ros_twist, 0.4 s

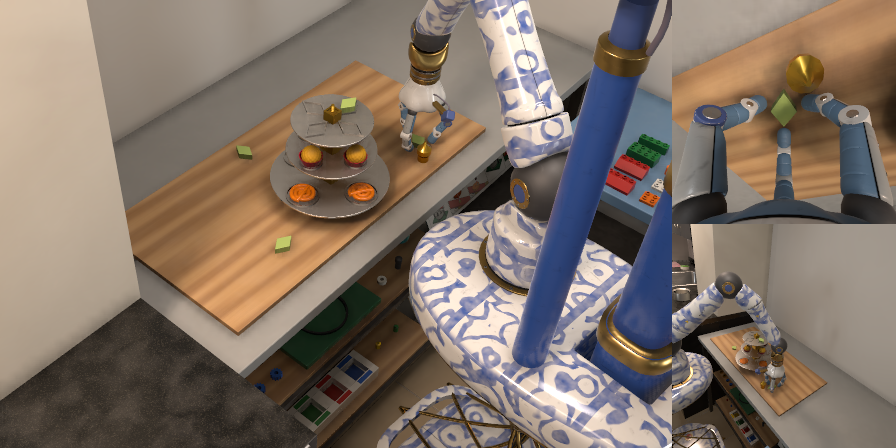R 470 -189 28, 0 0 -100, 70 71 0, 45, tips 0 -30 147, 27 15 147, -26 15 147. Base. Camera -419 944 1188, 50 -51 -71, -69 -72 4

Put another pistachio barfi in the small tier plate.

twist: {linear: {x: 0.000, y: 0.000, z: 0.000}, angular: {x: 0.00, y: 0.00, z: 0.00}}
gripper: {position: 0.030}
thumb: {thumb_x: 0.000, thumb_y: 0.007, thumb_z: -0.002}
index: {index_x: -0.012, index_y: -0.006, index_z: -0.005}
middle: {middle_x: 0.012, middle_y: -0.006, middle_z: -0.005}
cmd_vel: {linear: {x: 0.000, y: 0.000}, angular: {z: 0.000}}
